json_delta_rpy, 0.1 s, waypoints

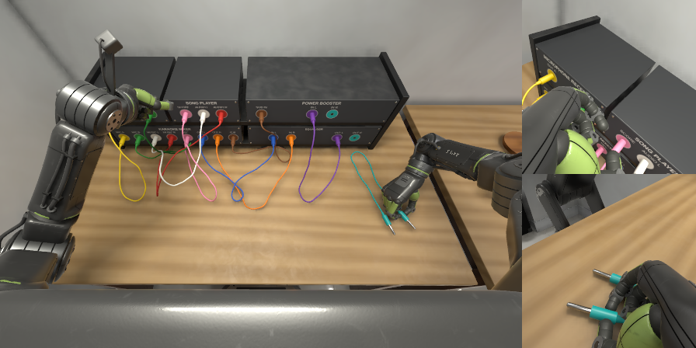R 333 -422 -4, -50 -18 -85, -35 94 1, 3, tips 19 31 106, 19 55 107, 7 43 71, -10 40 62, -21 39 56. L 526 238 268, 54 -52 -66, -56 -81 18, 15, tips 17 -26 107, 17 -68 108, 6 -44 74, -10 -40 66, -21 -39 59. Base. Head 0 58. Camera 91 0 639, 52 0 -85, 0 -100 0

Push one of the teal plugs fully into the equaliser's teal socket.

{"right": {"position": {"x": -2.2, "y": -1.2, "z": -2.9}, "rotation": {"roll": -0.1, "pitch": 0.2, "yaw": 0.0}, "grip": 0.01, "thumb": {"thumb_x": -1.2, "thumb_y": 3.8, "thumb_z": -1.6}, "index": {"index_x": 0.4, "index_y": -5.5, "index_z": -2.6}, "middle": {"middle_x": 0.0, "middle_y": 0.0, "middle_z": -2.7}, "ring": {"ring_x": 0.0, "ring_y": 0.0, "ring_z": -2.8}, "little": {"little_x": 0.0, "little_y": 0.0, "little_z": -1.4}}, "left": {"position": {"x": -0.2, "y": -0.8, "z": 0.2}, "rotation": {"roll": 0.1, "pitch": -0.5, "yaw": 0.3}, "grip": 0.16, "thumb": {"thumb_x": -0.5, "thumb_y": 0.5, "thumb_z": 0.0}, "index": {"index_x": 0.2, "index_y": -0.4, "index_z": 0.1}, "middle": {"middle_x": -0.3, "middle_y": -0.2, "middle_z": -0.8}, "ring": {"ring_x": -0.1, "ring_y": 0.7, "ring_z": -0.4}, "little": {"little_x": -0.4, "little_y": 0.0, "little_z": -0.2}}, "base": {"forward": -0.4, "left": 0.3, "turn_left": 0.0}, "head": {"pan": 0.4, "tilt": -0.6}}
